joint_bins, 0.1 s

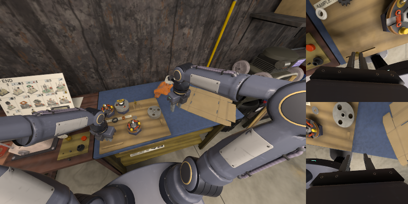R joints 21 5 29 107 -23 74 0, 376 -246 204, -1 0 -100, 27 -96 0, 40. L joints -19 21 -6 122 -25 46 6, 359 156 71, -1 1 -100, -45 -89 0, 12. Torso joints 503. Base. Camera 48 -22 666, 65 -18 -74, -27 -96 0

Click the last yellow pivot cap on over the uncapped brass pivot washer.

128 128 128 128 128 128 128 93 123 134 132 118 129 133 128 0 128 128 128 128
